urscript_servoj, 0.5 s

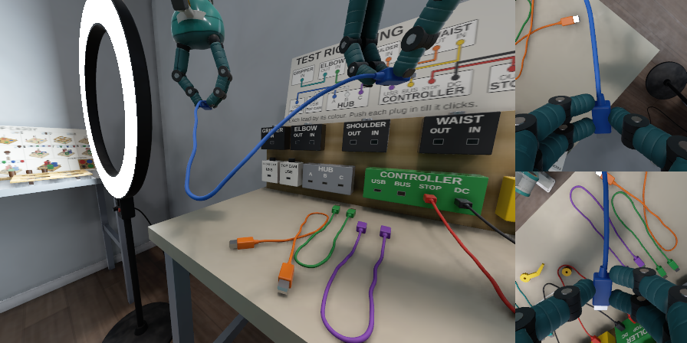R joints 146 48 -84 104 117 -92 48, 415 -16 251, 10 -7 -99, 78 62 3, 10, tips 0 -13 144, 12 15 146, -12 13 146. L joints 134 87 -80 112 111 -98 -17, 459 261 255, 11 1 -99, -31 95 -3, 10, tips 0 14 145, 12 -14 146, -12 -12 146. Torso joints 389. Base. Head 23 9. Camera 181 36 171, 91 39 -16, 39 -92 0
servoj([2.5507, 0.8421, -1.4742, 1.8190, 2.0503, -1.5972, 0.8330]) # right
rq_move(235) # right
set_thumb([0.000, -0.013, 0.144]) # right
set_index([0.012, 0.015, 0.146]) # right
set_middle([-0.012, 0.013, 0.146]) # right
servoj([2.3355, 1.5256, -1.3905, 1.9470, 1.9452, -1.7020, -0.2954]) # left
rq_move(235) # left
set_thumb([0.000, 0.014, 0.145]) # left
set_index([0.012, -0.014, 0.146]) # left
set_middle([-0.012, -0.012, 0.146]) # left
set_torso([0.389])
set_base([0.000, 0.000, 0.0000])
set_head([0.4009, 0.1614])

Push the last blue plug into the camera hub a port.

servoj([2.4713, 0.7657, -1.4531, 1.6010, 1.9450, -1.6113, 0.3970]) # right
rq_move(255) # right
set_thumb([0.000, 0.003, 0.137]) # right
set_index([0.012, 0.000, 0.140]) # right
set_middle([-0.012, -0.001, 0.140]) # right
servoj([2.2749, 1.3273, -1.3679, 1.6848, 1.9057, -1.6629, -0.7183]) # left
rq_move(255) # left
set_thumb([0.000, -0.005, 0.136]) # left
set_index([0.012, 0.003, 0.139]) # left
set_middle([-0.012, 0.002, 0.140]) # left
set_base([0.000, 0.000, 0.0001])
set_head([0.3997, 0.1614])
